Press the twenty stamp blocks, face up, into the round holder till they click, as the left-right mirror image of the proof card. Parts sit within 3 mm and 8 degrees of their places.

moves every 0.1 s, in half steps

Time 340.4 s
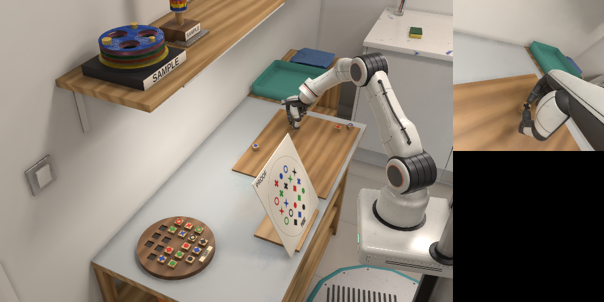C537 R571796695500600500482500598011t524542655i525586657m509562605r486557593l469556585e612669586

Rt500504500i501494499
Rt500500499i500498499
Rt500502499i500497498m500500498r500500498l501500498
Rm500500496r500500496l501501496
Rt500504499i500496499m500500495r500500496
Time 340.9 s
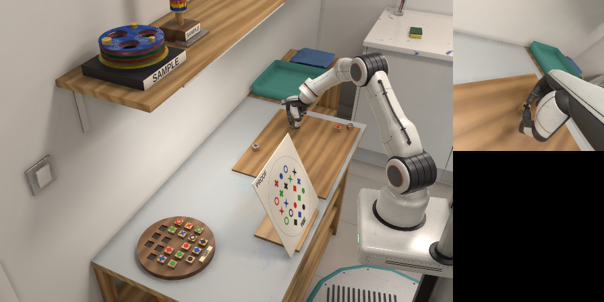C537 R571796695500600500482500598009t524542655i526583657m509562602r486557590l470556582e612669586

Rm500500495r500501496l500501497
R501492498m500500496r500501497l500501497
R501484498r500501497
R501474498
R499468497
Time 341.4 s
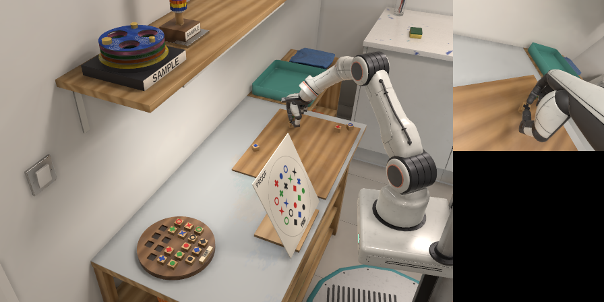C537 R571793695500600500482500598009t524542655i525583658m509562598r486558586l469557578e613668585

R499468497
R502474497
R502484497
hold
hold
hold
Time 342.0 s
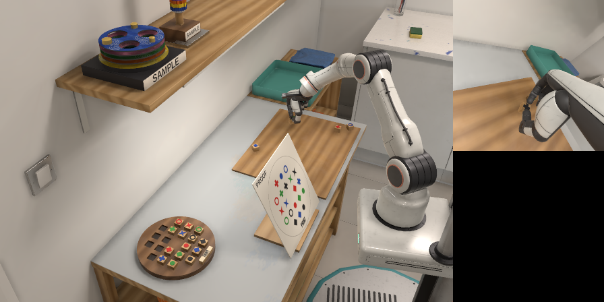C537 R571788694500600500482500598009t524542655i525583658m509562598r486558586l469557578e613665583

R490494486500498500500
R476488470500496500500
R458484451500492500500
R441480436499490502500
R424480422499488502500
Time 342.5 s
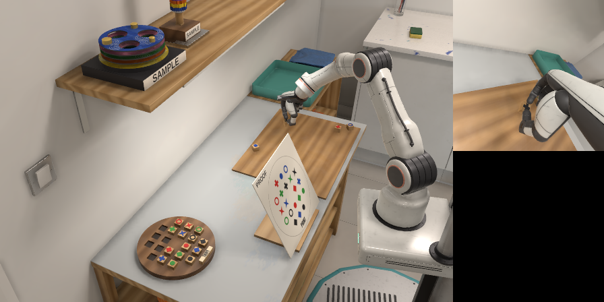C537 R562786685499600499477500597009t524542655i525583658m509562598r486558586l469557578e611661577

R414480411499486502500
R410482406497484501500
R410484404497484501500
R410488404496484502500
R411488402496484502500
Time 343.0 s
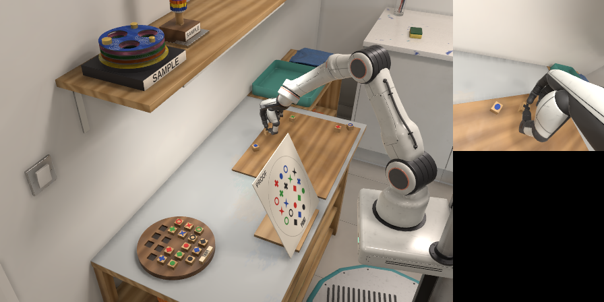C537 R537781660499600499463501593009t524542655i525583658m509562597r486558586l469557578e605654565

R414488401496484502500
R412490400496484502500
R415492400496484502500
R418492399496484502500
R417492396496484502500
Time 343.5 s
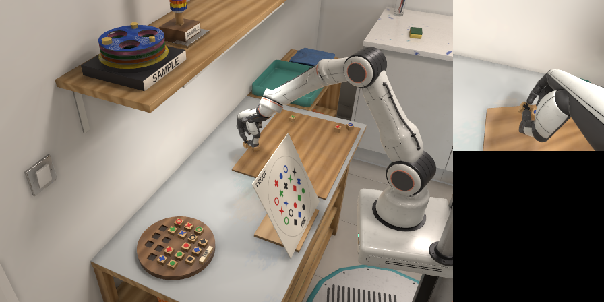C537 R513778633498600497449502586009t524542655i525583658m509562597r486558586l469557578e598652555

R420496396496484502500
R421496397496484502500
R422496395496484502500
R422496392496484502500
R423498391496484502500
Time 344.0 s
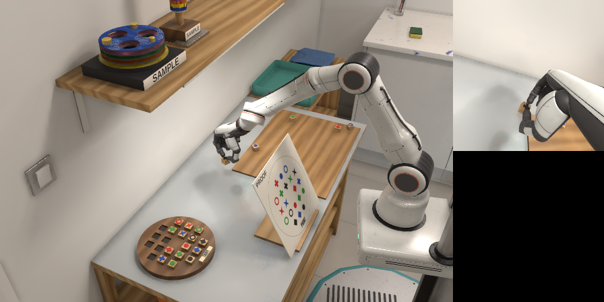C537 R491778605498600495437503578009t524542655i525583658m509562597r486558586l469557578e591652545

R427500391497484501500
R427500391497484501500
R429500392496484502500
R430500391496484502500
R433502390496486502500
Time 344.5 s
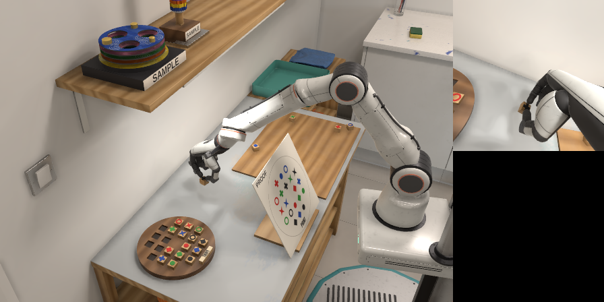C537 R471778575499600493426504567009t524542655i525583658m509562597r486558586l469557578e583656536

R434504388496486502500
R434506388496484502500
R437506388496484502500
R440508390496486502500
R442510394496486502500
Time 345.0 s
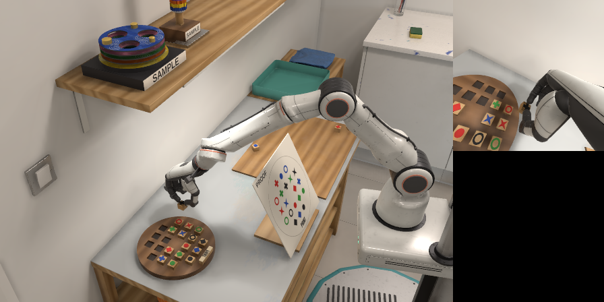C537 R453780543500600491417506556009t524542655i525583658m509562597r486558586l469557578e573663526

R450514404497486501500
R459516416499488502500
R467518433498492503500
R477518454496494502500
R487516472
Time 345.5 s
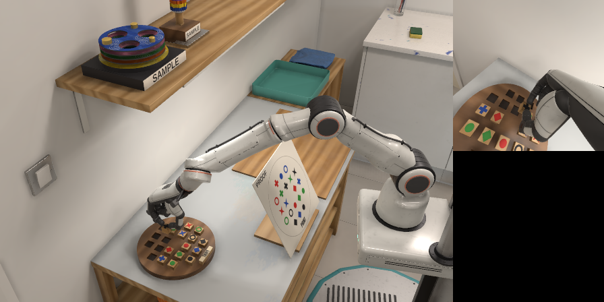C537 R442786521502599489412507548009t524542655i525583658m509562597r486558586l469557578e565673519

R495512490
R499506497t502504498m500500499
hold
hold
hold
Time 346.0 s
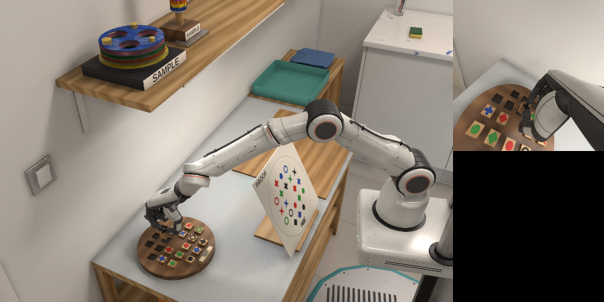C537 R441788519501599489412506547009t525542655i525583658m509562597r486558586l469557578e564674518

hold
hold
hold
R504498505
R503498507
hold
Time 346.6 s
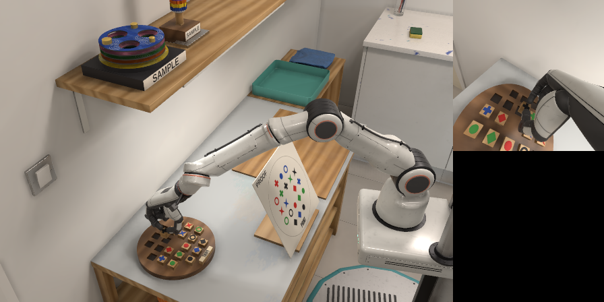C537 R441788520501599489412506547009t526542655i525583658m509562597r486558586l469557578e564674519

hold
Rt499504499
hold
hold
hold
hold
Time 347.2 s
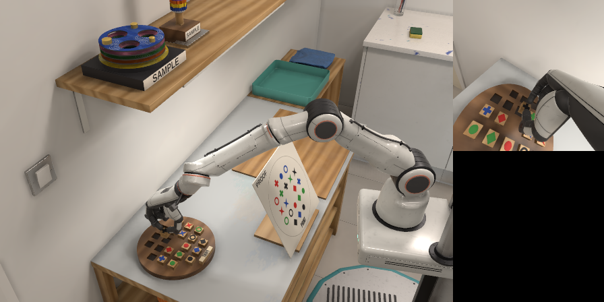C537 R441788520501599489412506547009t524542655i525583658m509562597r486558586l469557578e564674519

R504506500493496503500
R503516502487494506500
R503520507488496504500
R502518504491498503500
R502512501
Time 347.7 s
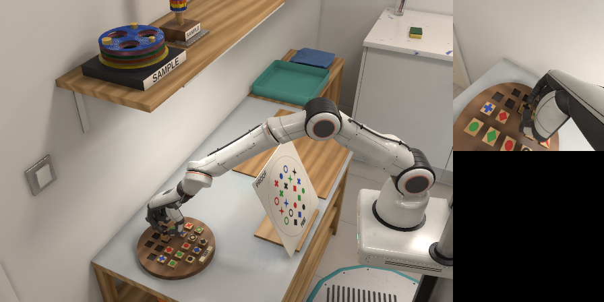C537 R441792520499598481410507544009t524542655i525583658m509562597r486558586l469557578e564675521

R502508501
R501508503
R500508504502500501500
R502506501509500504500
R505504496517500506500
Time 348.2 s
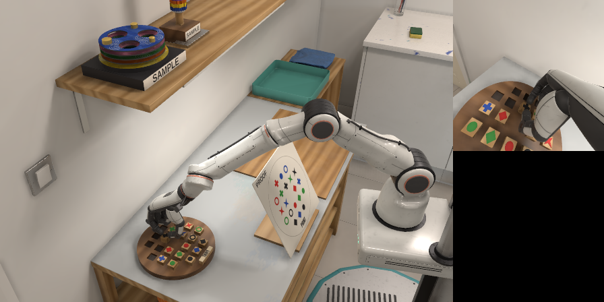C537 R441795521497599483410505544009t525542655i525582658m509562597r486558586l469557578e563676521

R504502493517502506500
R502498494
hold
R502498501
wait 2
Rt500502499i500498499
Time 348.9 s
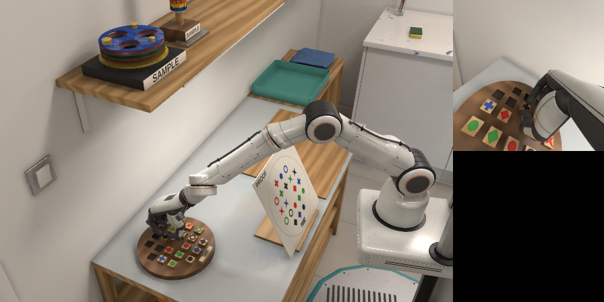C537 R441795520495599491411499545009t524542655i525582658m509562597r486558586l469557578e563675518

R502496501t501500500i500499500
Rt500499500i500501500
Rt500498500i500502500
R502494501t500497500i500503500
R502492501t499494499i499511499m500500503r500500503l500500502
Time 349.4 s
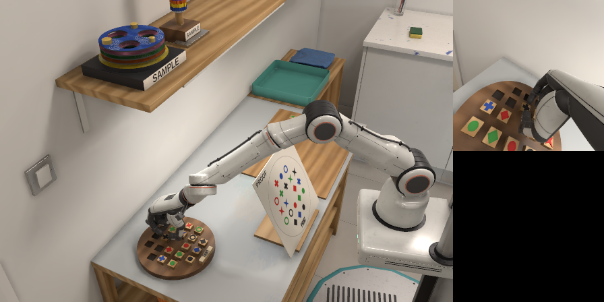C537 R441794520495599491411499545013t525539655i525585658m509562597r486558586l469557578e563675518

R499486502501500498500t498490501i498515499m500500506l501498504
R495482504504500498500t498491503i498514499m500500507l501498504
R483486508508500495500t499496500m500500505r500500503l501499504
R475494510510502495500t501501498m500500503r500500503
R475502510510504495500t501502498r500500503l500500502
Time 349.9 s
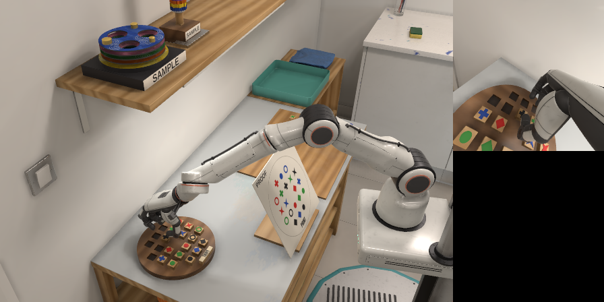C537 R436792522498600496411500546028t523532655i523601657m509562605r486558592l470556584e561678517

R480506509509502497500r500499502
R491512506t500501500r500499502
R501520503
R503522502
R508532503
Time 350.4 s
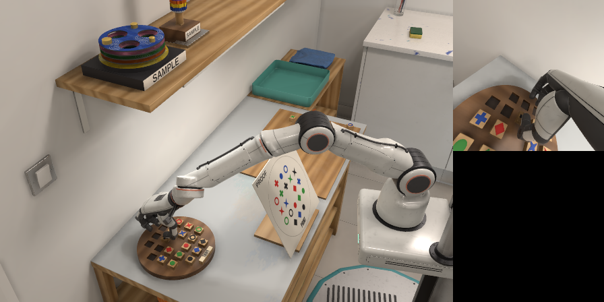C537 R434795523500600499411500546027t523532653i523601657m509562605r486557594l470555584e559683517

R509540504
R509548504
R508548505503502499500t501499505
Rt501499506
hold
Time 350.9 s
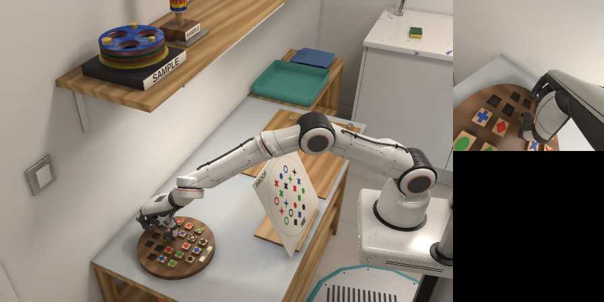C537 R435796522501600499411501546025t522534650i523601657m509562605r486557594l470555584e558684517

R507546507t501498507
R506540506t501498508
R500510507t502497509
R498480511t502496509
R512470529t501495507
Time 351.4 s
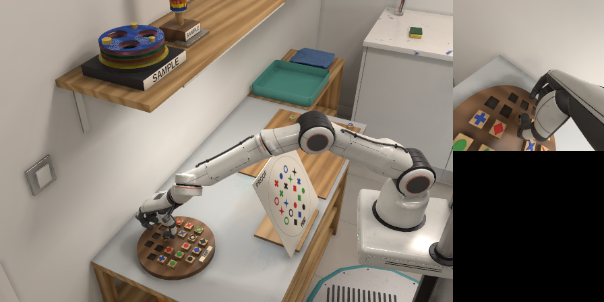C537 R435794523502600499412502547027t524533657i523601657m509562605r486557594l470555584e559683517

R530468550t500497503
R547466575t499501497
R559472593t499502495
R569480604t499502495
R570484605
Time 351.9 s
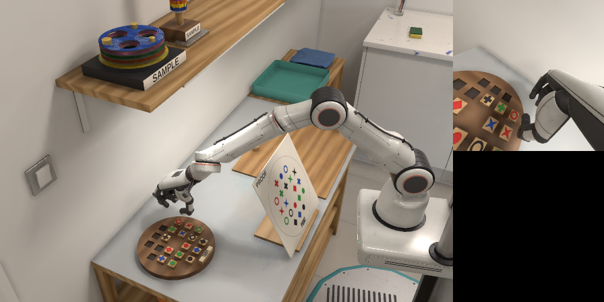C537 R449787547499600500411499546027t523532655i523601657m509562605r486557594l470555584e568669526

R571486608500502500500
R571488608
R572488606499502497500
R573490604
R575492605
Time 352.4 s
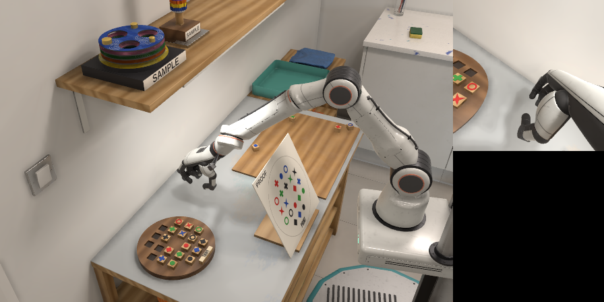C537 R469784576499600500412500547027t523533655i523601657m509562605r486557594l470555584e580659538

R575492605501502498500
R571492600
R570494595
R570494595
R571496593
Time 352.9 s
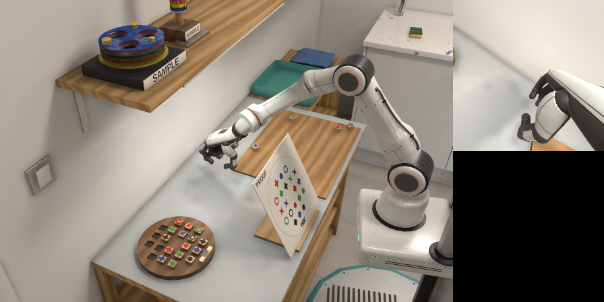C537 R488782603499600500413500548027t523533655i523601657m509562605r486557594l470555584e589654548

R571496596
R575496601501502498500
R578496600
R580498601
R581498600
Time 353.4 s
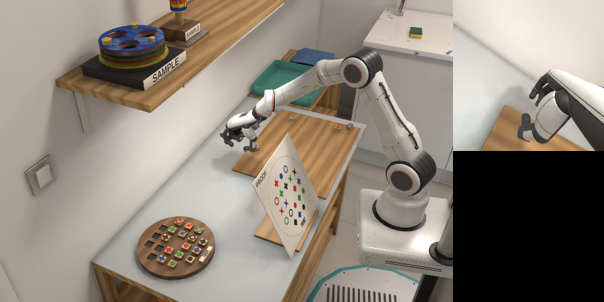C537 R507781628500600500413500549027t523533655i523601657m509562605r486557594l470555584e598654559

R582500601
R581500600
R579500599500502500500
R580500597
R583502596
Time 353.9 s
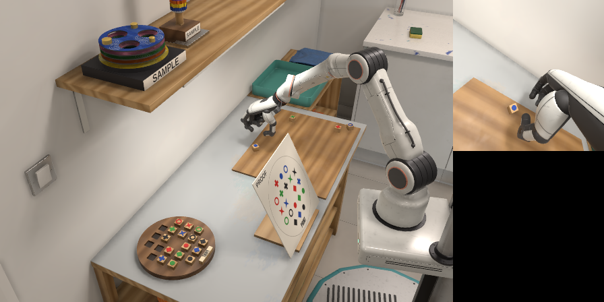C537 R531782659499600499413500550027t523533655i523601657m509562605r486557594l470555584e606659572

R583502596503502499500
R583502596
R585504598
R583504596
R582508594501502498500
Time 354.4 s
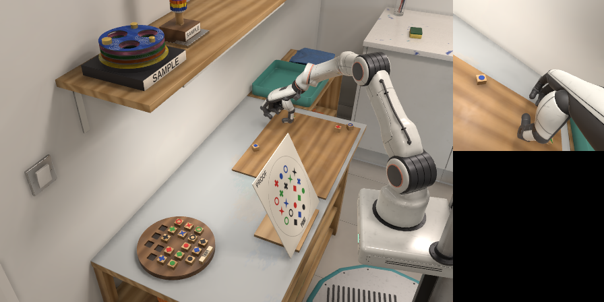C537 R553784686500600499413500550027t523533655i523601657m509562605r486557594l470555584e614669586

R582510591
R577512583
R569514573502502501500
R555516559
R543516544
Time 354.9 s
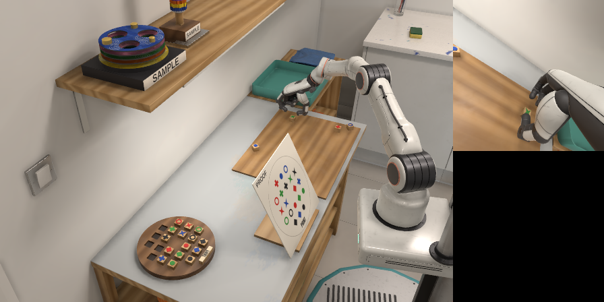C537 R572788707499600499414500551027t523533655i523601657m509562605r486557594l470555584e622685599

R526516529
R513514513
R505510503
hold
hold
hold
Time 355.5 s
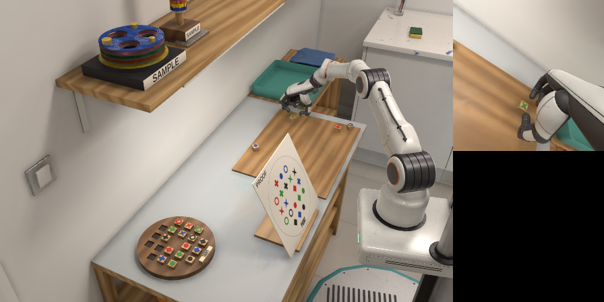C537 R575791710499600500414500551027t523533655i523601657m509562605r486557594l470555584e623691602

hold
hold
hold
R499498497
R500498496
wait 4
R499498497
hold
hold
hold
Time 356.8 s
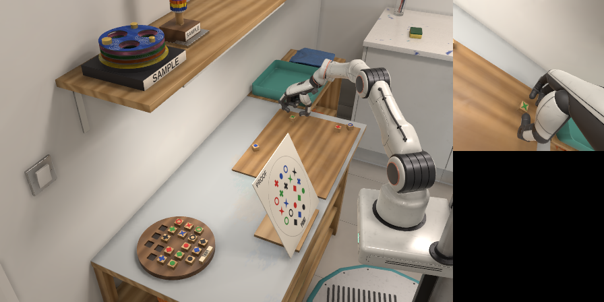C537 R574791709500600500414500551027t523533655i523601657m509562605r486557594l470555584e623690601

R496506502t501503500i501496500
R491516506500498500500
R490520505t501504500i501495500
R492516502t500505500i500495500
R496510500i500495500
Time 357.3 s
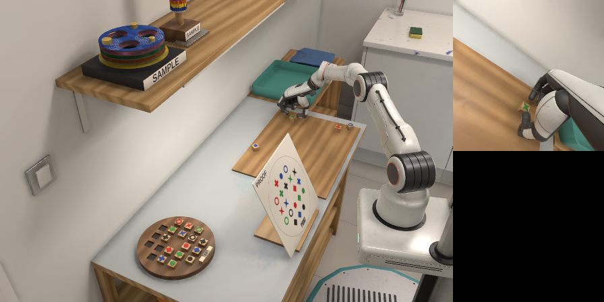C537 R573795711500600499414500550020t524537655i524595657m509562605r486557594l470555584e622695603

R500506500t500503500i500495500
Rt500502500i500495500
R501500498t501502500i501495500
Rt501503500i501494500
Rt500503500i501494500
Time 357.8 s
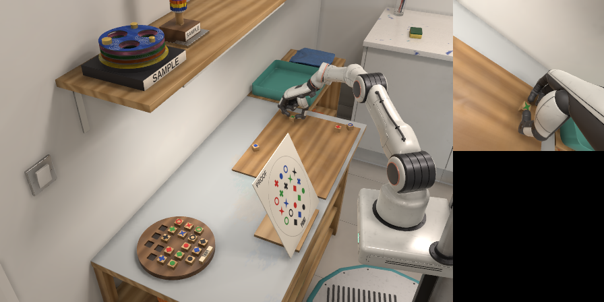C537 R572796711500600500414500550012t525541655i525588657m509561605r486557594l470555584e622696603

Rt500504500i501494500
Rt500504500i501494500
Rt500500499i500499499
R499498497501498498500t500502499i500497498m500500498r500501498l501500498
Rm500500496r500500496l501501496
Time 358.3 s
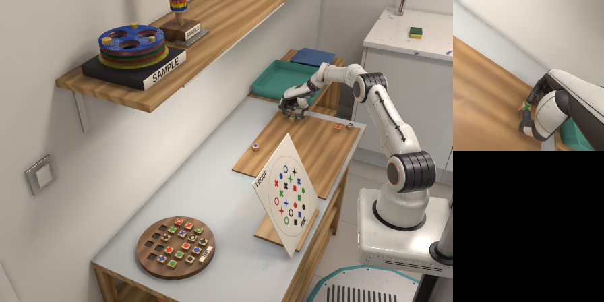C537 R572796711500600500413500550009t524543655i526584657m509561605r486557594l470555584e622696603

Rt500504499i500496499m500500495r500500496
R501490498m500500496r500500496l500501497
R501484498m500501496r499501497l500501497
R501474498
R502468497r500501498
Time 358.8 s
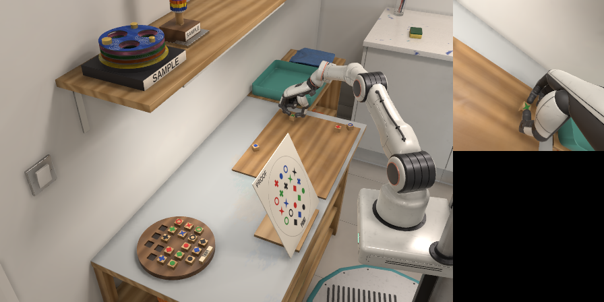C537 R572794711500600500413500550009t524543655i525583658m509562598r486558588l470557579e622695603

R501466498
R501474498
R501486498
R499492497
hold
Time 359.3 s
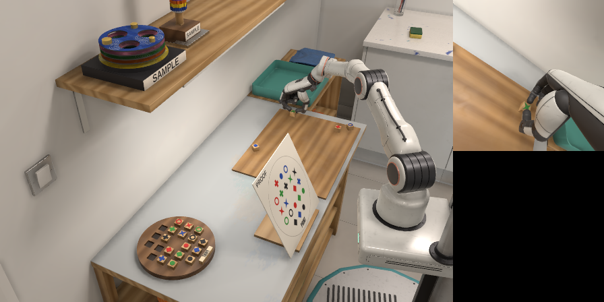C537 R572788711500600500413500550009t524543655i525583658m509563597r486558587l470557578e622692602

hold
R491494485
R480490468499500502500
R464486448
R452484434
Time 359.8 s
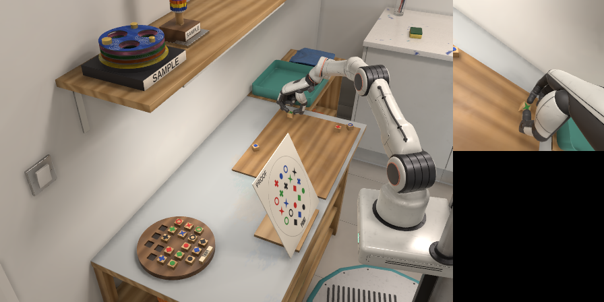C537 R568787705499600500413500550009t524543655i525583658m509563597r486558587l470557578e620685598

R436482416498500499500
R426482405
R422484400497498501500
R423486398
R423488398496500500500
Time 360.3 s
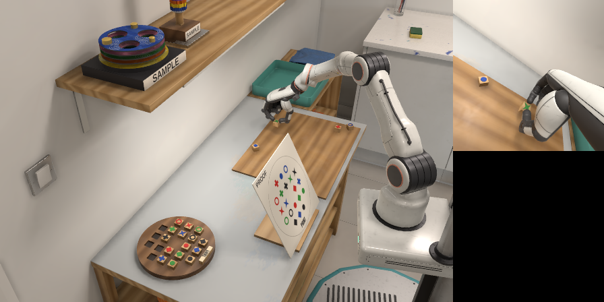C537 R548783679499600499413500550009t524543655i525583658m509563597r486558587l470557578e613667584

R423488398
R423490398497498501500
R423490398496498502500
R423492398
R424492396497498501500
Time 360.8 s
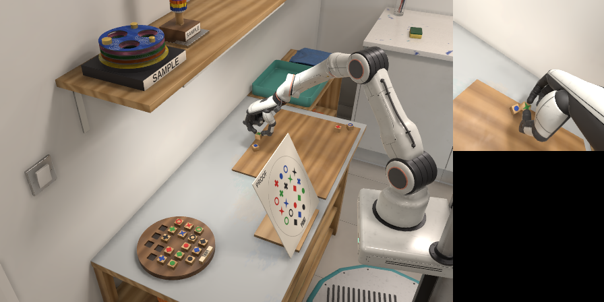C537 R526781651499600497413501549009t524543655i525583658m509563597r486558587l470557578e605658570

R425492395496498500500
R427492396
R427492396496500502500
R428494394
R428494394497498501500
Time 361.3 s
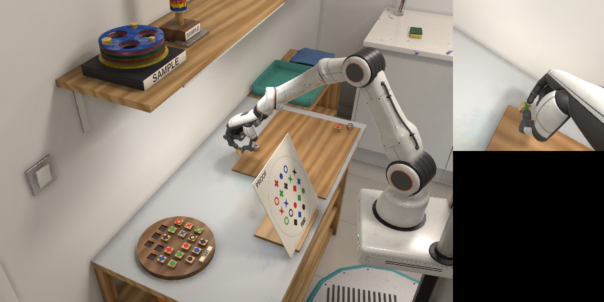C537 R505779622499600494413502549009t524543655i525583658m509563597r486558587l470557578e598653557

R429494397497498501500
R428494394496500502500
R429494392496500502500
R431496393
R429496392496500502500
